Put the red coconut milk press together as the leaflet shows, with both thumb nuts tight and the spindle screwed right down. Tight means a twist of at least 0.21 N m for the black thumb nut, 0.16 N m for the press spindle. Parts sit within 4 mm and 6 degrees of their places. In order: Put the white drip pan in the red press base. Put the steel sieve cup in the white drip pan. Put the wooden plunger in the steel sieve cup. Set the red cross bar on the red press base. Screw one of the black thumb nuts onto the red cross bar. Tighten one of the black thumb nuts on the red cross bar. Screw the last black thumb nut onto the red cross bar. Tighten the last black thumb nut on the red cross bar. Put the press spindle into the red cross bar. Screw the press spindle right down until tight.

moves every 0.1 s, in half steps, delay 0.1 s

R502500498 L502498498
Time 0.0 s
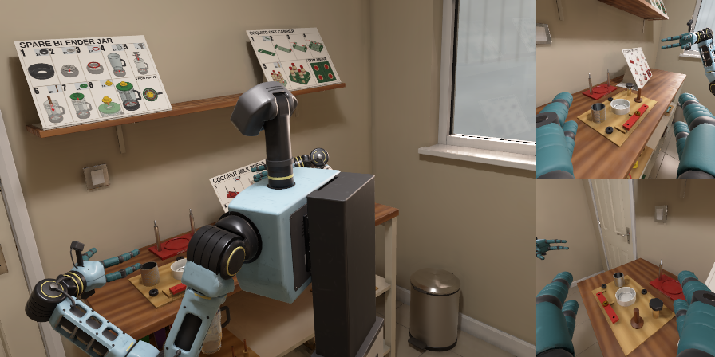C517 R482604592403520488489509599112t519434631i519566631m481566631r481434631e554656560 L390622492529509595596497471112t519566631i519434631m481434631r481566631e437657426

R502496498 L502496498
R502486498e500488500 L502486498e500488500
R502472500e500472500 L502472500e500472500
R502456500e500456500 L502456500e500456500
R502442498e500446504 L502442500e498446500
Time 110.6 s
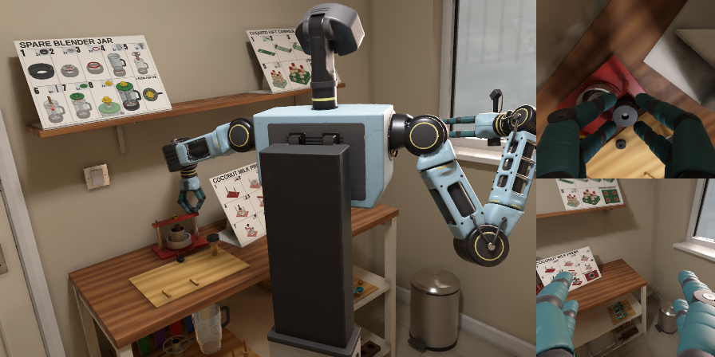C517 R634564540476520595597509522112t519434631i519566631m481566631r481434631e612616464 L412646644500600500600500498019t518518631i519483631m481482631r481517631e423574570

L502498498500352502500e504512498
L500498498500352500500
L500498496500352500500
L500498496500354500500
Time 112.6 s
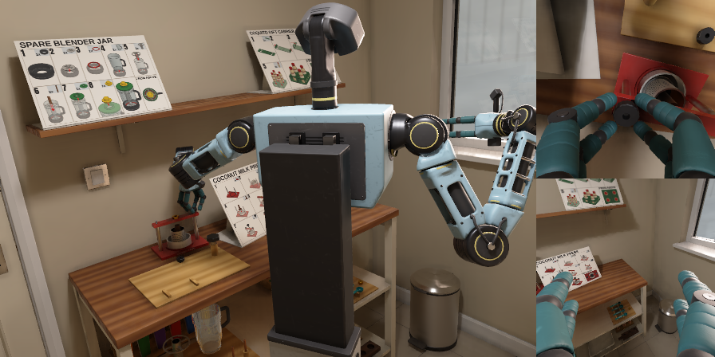C517 R634564540476520595597509522112t519434631i519566631m481566631r481434631e611616464 L412646644500600500439500421019t518518631i519483631m481482631r481517631e428587569

hold
hold
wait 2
L502498496500502500500t500496500i500505500m500505500r500496500
L502498496500504500500
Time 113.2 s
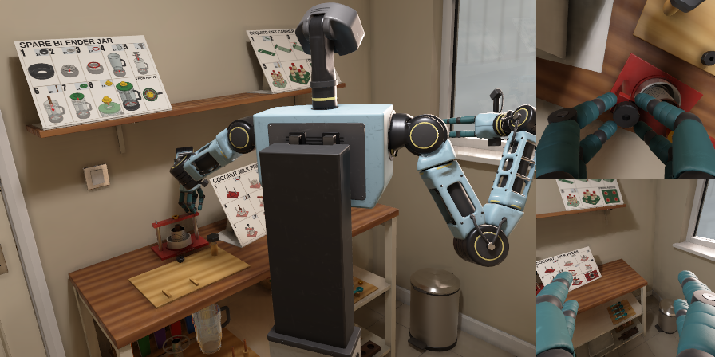C517 R634564540476520595597509522112t519434631i519566631m481566631r481434631e611616464 L412646644500600500453500412019t518518631i519483631m481482631r481517631e429588570

L500498496500506500500t500496500i500505500m500505500
L500498498500514500500t500496500i500505500m500505500r500496500
L500498498500550500500t500496500m500504500r500496500
L502498498500592500500t500496500r500496500e494492498
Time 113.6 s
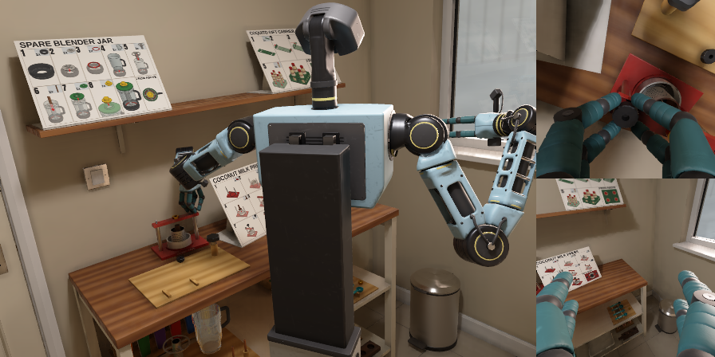C517 R634564540476520595597509522112t519434631i519566631m481566631r481434631e611616464 L412646644500600500450500414009t518513631i519488631m481487631r481514631e429587570

L502498496500626500500t500498499i500505498m500505498r500496498
L502498496500642500500t500495498i500510496m500510496r500491497
L500498498500646500500t500492497i500514494m500514494r500487495
L500498498500648500500t500493497r500488495
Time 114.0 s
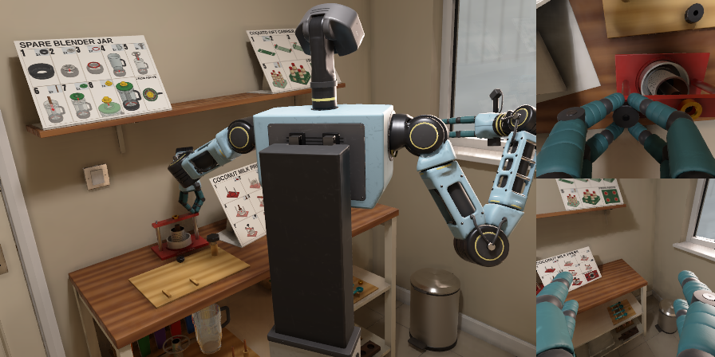C517 R634564540476520595597509522112t519434631i519566631m481566631r481434631e612616464 L412646644500600500410500456001t519509630i519492630m481491631r481510630e427586569

L500498496502648500500e492484501
L500498496502648500500
L500496498500648500500
L500496498500648500500
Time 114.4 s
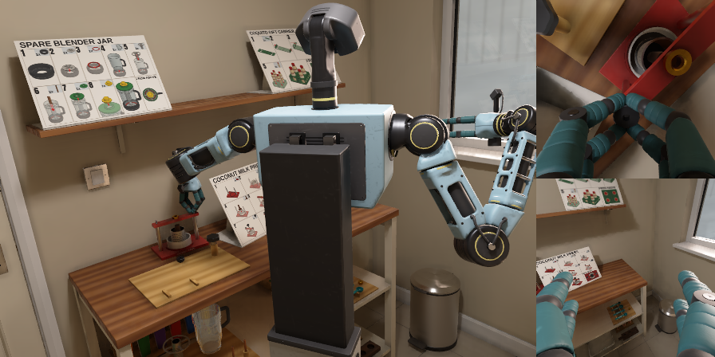C517 R635564540476520595597509522112t519434631i519566631m481566631r481434631e612616464 L412647644500600500406500535000t519507629i519494630m481494630r481508630e426582569

L500498498500648500500
L500498498500648500500e494488500
L500498498500648500500
L502496498500648500500
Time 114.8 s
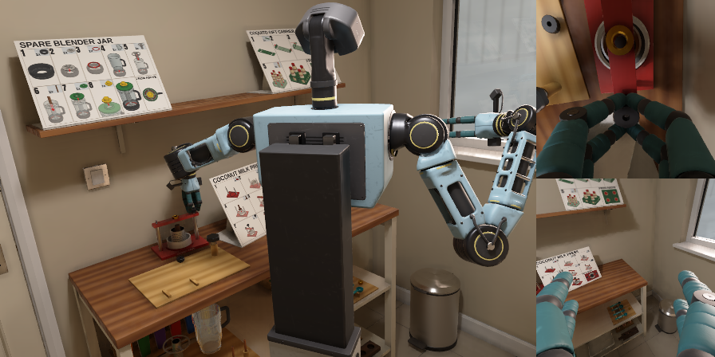C517 R634564540476520595597509522112t519434631i519566631m481566631r481434631e611616464 L412647644500600499462501593000t519507629i519494630m481494630r481508630e425579570

L502498498500648500500
L502498498502648500500
L502498498502648500500e496492500
L502496498500648500500
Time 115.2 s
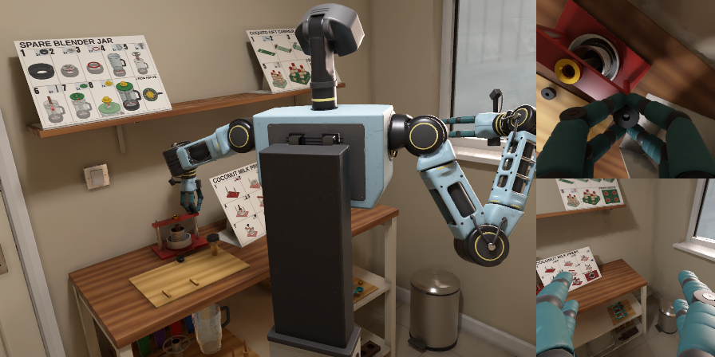C517 R634564540476520595597509522112t519434631i519566631m481566631r481434631e612616465 L412647644500600499542501591000t519507629i519494630m481494630r481508630e424577570

L502498498500648500500
L502498498500648500500
L502498498500648500500
L502498498500648500500e498492502
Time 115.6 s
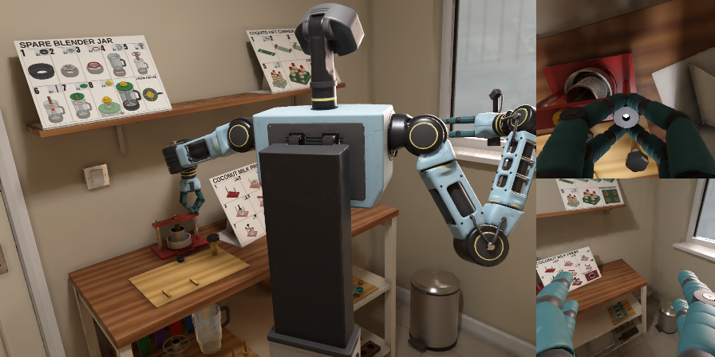C517 R634564540476520595597509522112t519434631i519566631m481566631r481434631e612616465 L411647644499600500595501531000t519507629i519494630m481494630r481508630e423576570

L502498498500648498500
L502496496500640500500
L502496496500602500500
L504496496500558500500
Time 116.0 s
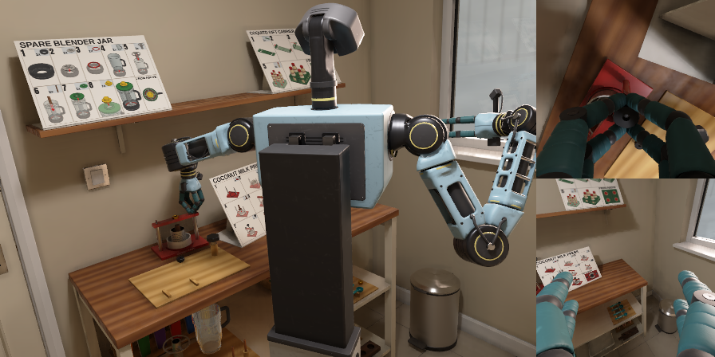C517 R634564540476520595597509522112t519434631i519566631m481566631r481434631e612616464 L411647644500600500588500452000t519507629i519494630m481494630r481508630e423574570

hold
hold
L502498496500502500500
hold
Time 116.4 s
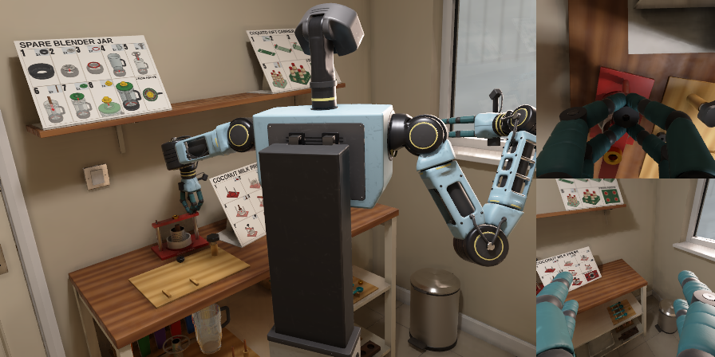C517 R634564540476520595597509522112t519434631i519566631m481566631r481434631e612616464 L412647644500600500573500431000t519507629i519494630m481494630r481508630e423573570

hold
hold
L502496496500496500500t500496498i500509496m500508496r500492496
L502496496500494500500t500502500i500501499m500500499r500499499
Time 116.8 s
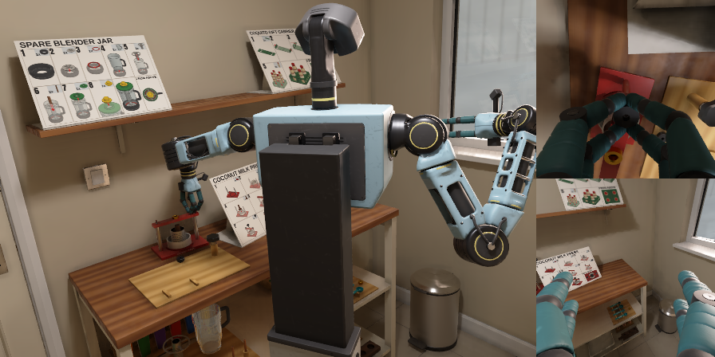C517 R634564540476520595597509522112t519434631i519566631m481566631r481434631e612616465 L412647644500600500572500431000t519507629i519494630m481494630r481508630e423573570

L502496496500492500500t500508502i500492501m500492501r500506501
L504498496500492500500t499510502i500489501m500489501r500509501
L502498496500492500500t499510501i500489501m500489501r500510501
L502498498500486500500t499505501i500490501m500490501r500507501
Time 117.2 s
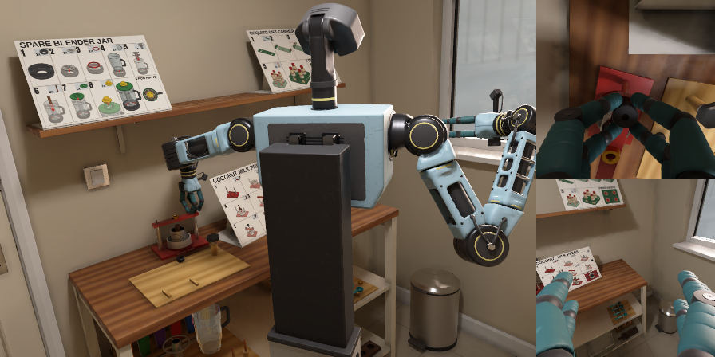C517 R634564540476520595597509522112t519434631i519566631m481566631r481434631e612616464 L412647644500600500575500434012t519515631i519487631m481487631r481513631e423573570

L500496498500450500500t500501500i500497500m500496500r500503500e502508498
L500496498500408500500m500499500
L500496498500374500500i500502500m500502500r500499500
L502496498500360500500
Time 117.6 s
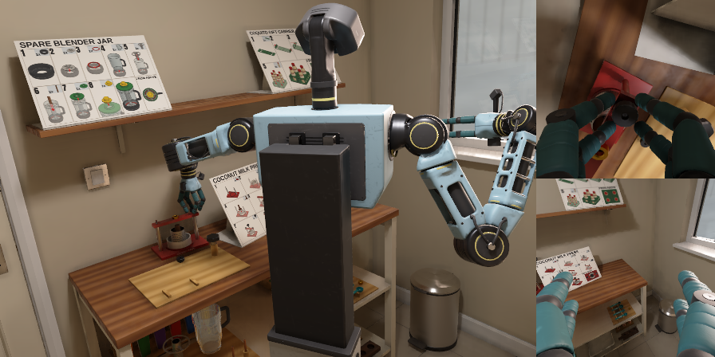C517 R634564540476520595597509522112t519434631i519566631m481566631r481434631e612616464 L412646644500600500591500460020t518518631i519481631m481481631r481518631e423574570

L502496498500354500500e502508500
L502496498500354502500
L500498498500352502500e504514496
L502498498500352502500
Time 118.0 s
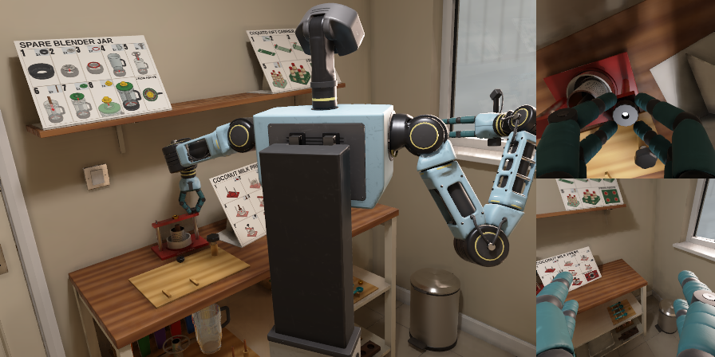C517 R634564540476520595597509522112t519434631i519566631m481566631r481434631e612616464 L412646644500600499593500538019t518518631i519483631m481483631r481517631e423575570

L500498498500352500500
L502498498500354500500
L500498496500354500500e504514498
L502498496500354502500
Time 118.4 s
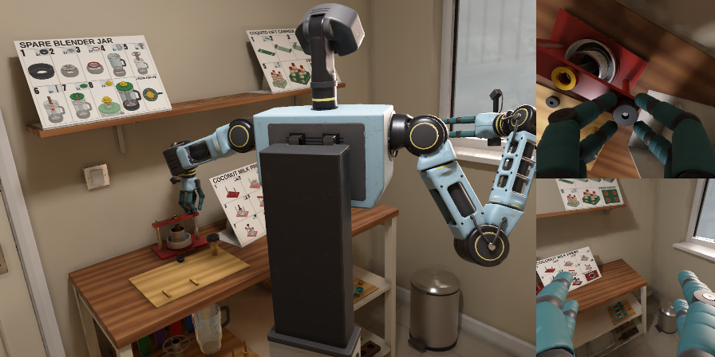C517 R634564540476520595597509522112t519434631i519566631m481566631r481434631e612616464 L412646644500600500535500594019t518518631i519483631m481483631r481517631e424577570

L502498498500352502500
L502498498500352500500
L502498498500352500500e508518499
L500498496500352500500
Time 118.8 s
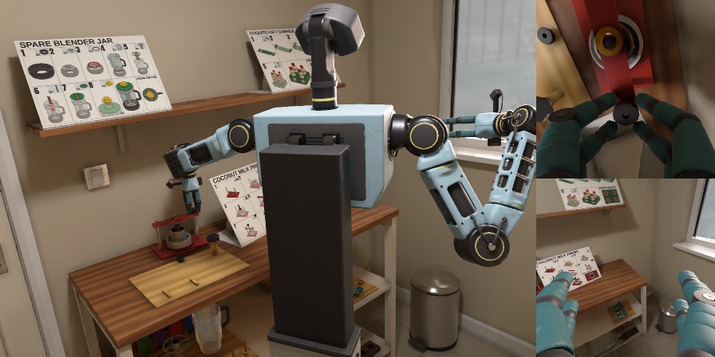C517 R634564540476520595597509522112t519434631i519566631m481566631r481434631e612616464 L412646644500600500456500590019t518518631i519483631m481483631r481517631e424579570

L500498498500352500500
L502500498500352500500
L502498498500354500500
L502498498500354500500e510522499
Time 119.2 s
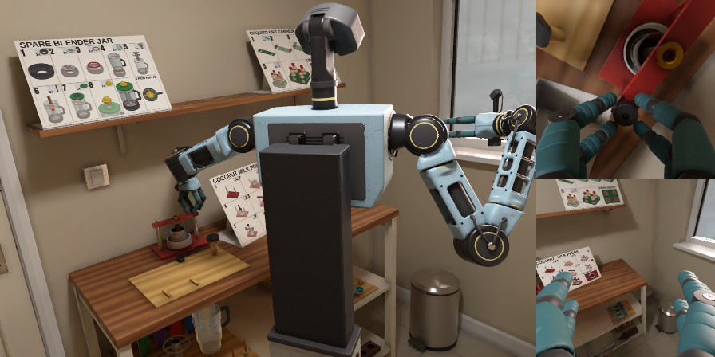C517 R634564540476520595597509522112t519434631i519566631m481566631r481434631e612616464 L412646644500600500404500528019t518518631i519483631m481483631r481517631e426582569

L500498496500354500500
L500498496500352500500
L500500498500352500500
L502502498500360500500
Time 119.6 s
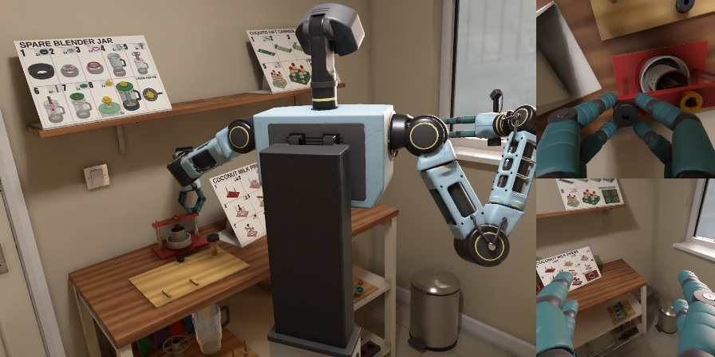C517 R634564540476520595597509522112t519434631i519566631m481566631r481434631e612616464 L412646644500600500414500450019t518518631i519483631m481483631r481517631e427585569

L502504498500398500500
L500500498500442500500
hold
L500498496
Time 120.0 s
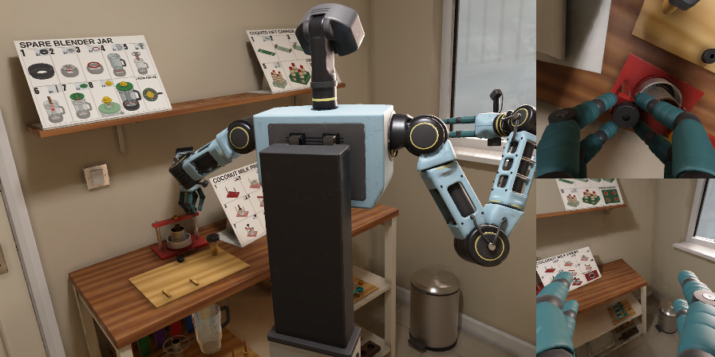C517 R634564540476520595597509522112t519434631i519566631m481566631r481434631e612616464 L412647644500600500452500412019t518518631i519483631m481483631r481517631e428587569

hold
hold
L502498498500502500500t500495500i500505500m500505500r500495500
L502498498500504500500
L500498498500506500500t500495500i500505500m500505500
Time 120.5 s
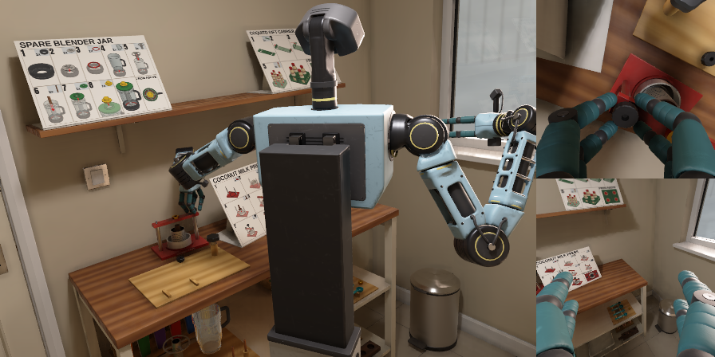C517 R634564540476520595597509522112t519434631i519566631m481566631r481434631e612616464 L412647644500600500453500412017t518517631i519483631m481483631r481516631e428587569

L500498498500514500500t500495500i500505500m500505500r500495500
L500498498500552500500t500498499i500504498m500504498r500496498e500498498
L502498498500594500500t500496497i500508496m500508496r500492496
L502498496500626500500t500491496i500514494m500514494r500486494
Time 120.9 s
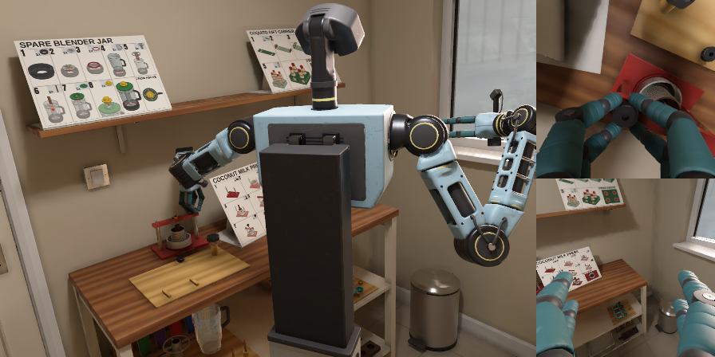C517 R634564540476520595597509522112t519434631i519566631m481566631r481434631e612616464 L412647644500600500445500416006t518511631i519489631m481489631r481512631e428587570

L502498496500640500500m500512495
L502496496502646500500
L502496496502648500500t500495498e492484499
L500496496502648500500
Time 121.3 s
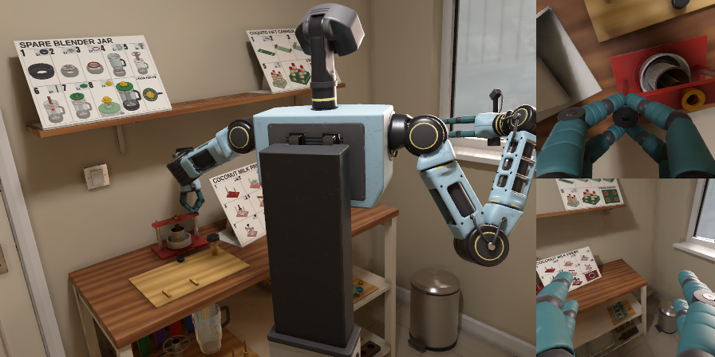C517 R634564540476520595597509522112t519434631i519566631m481566631r481434631e612616464 L412647644500600500403500474000t519507629i519493629m481493629r481508629e427584569

L500496496500648500500
L500496496500648500500
L500496496500648500500
L502498496500648500500e494486500
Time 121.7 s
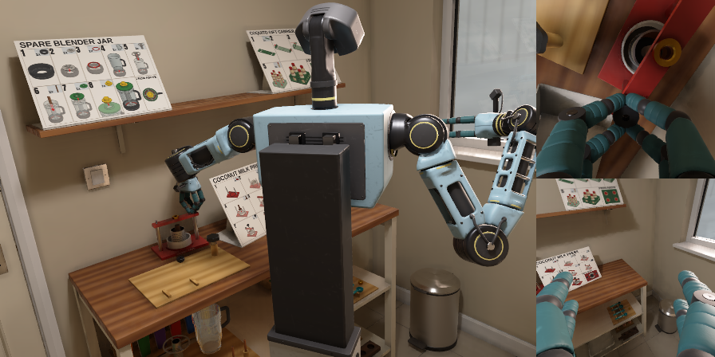C517 R634564540476520595597509522112t519434631i519566631m481566631r481434631e611616464 L412647644500600500415501553000t519507629i519493629m481493629r481508629e426581570

L502498498502650500500
L502498498502650500500
L500496498502648500500
L500498498500648500500e498490502
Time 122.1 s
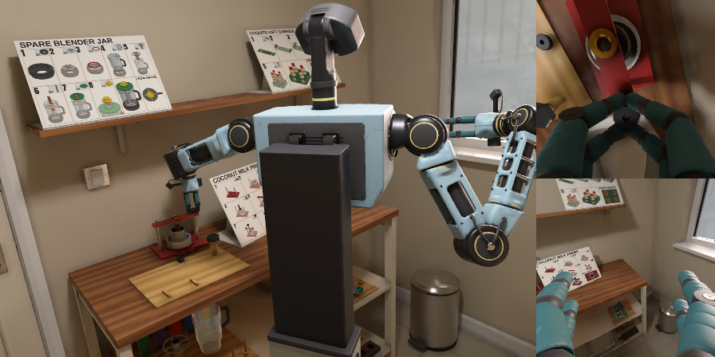C517 R634564540476520595597509522112t519434631i519566631m481566631r481434631e612616464 L412647644500600500482500598000t519507629i519493629m481494629r481508630e424579570

L502498498500648500500
L502498498500648500500
L502496498500648500500
L502498496502648500500
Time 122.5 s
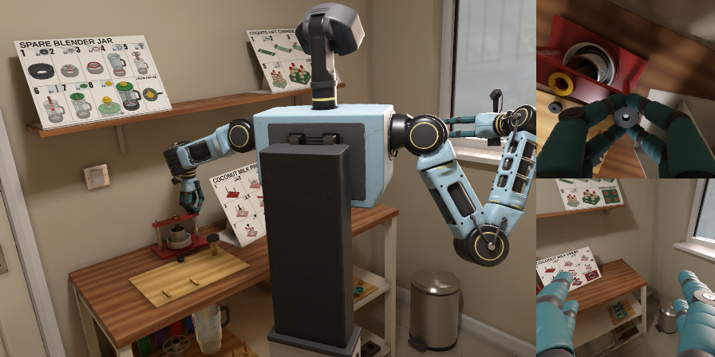C517 R634564540476520595597509522112t519434631i519566631m481566631r481434631e612616465 L412647644500600499560501580000t519507629i519493629m481494629r481507629e424577570

L502498496502648500500e496494496
L502498496500648500500
L502498496500648500500
L502498496500650500500
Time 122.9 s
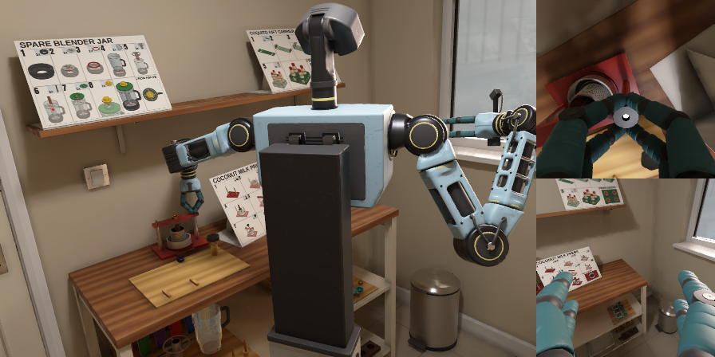C517 R634564540476520595597509522112t519434631i519566631m481566631r481434631e612616464 L412647644500600500599500511000t519507629i519493629m481494629r481507629e423575570

L502498496500642500500
L502496496500604500500
hold
hold
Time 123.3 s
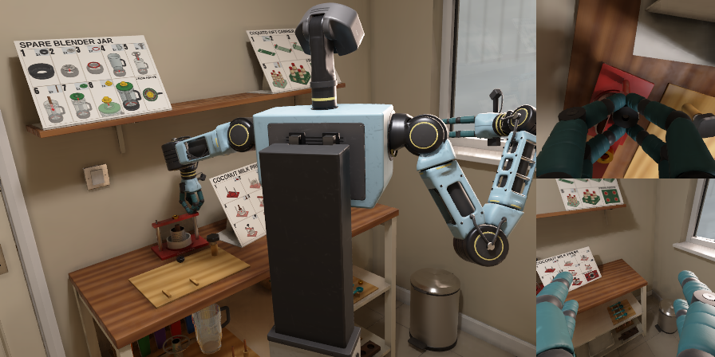C517 R634564540476520595597509522112t519434631i519566631m481566631r481434631e612616464 L412647644500600500579501438000t519507629i519493630m481494629r481507629e423573570

hold
hold
hold
L502498496500498500500t499497499i500508497m500507497r500492497
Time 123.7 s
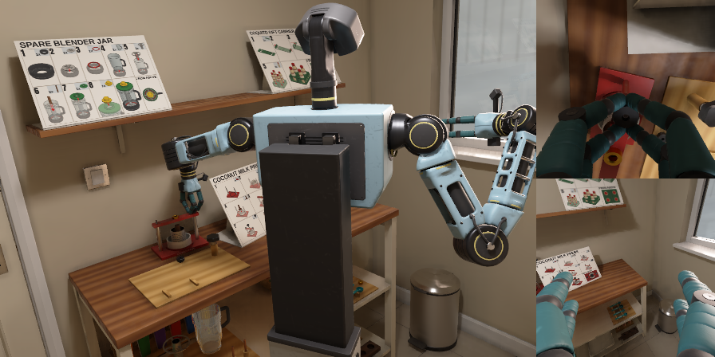C517 R634564540476520595597509522112t519434631i519566631m481566631r481434631e612616464 L412647644500600500572500431000t519507629i519493630m481494629r481507629e423573570

L502496496500488500500t499502500i500500499m500500499r500499499
L502496496500450500500t500508501i500492501m500492501r500507501e502508500
L502494496500406500500t500510502i500490502m500490502r500510502
L502494496500374500500t500510502i500489502m500490502r500511502
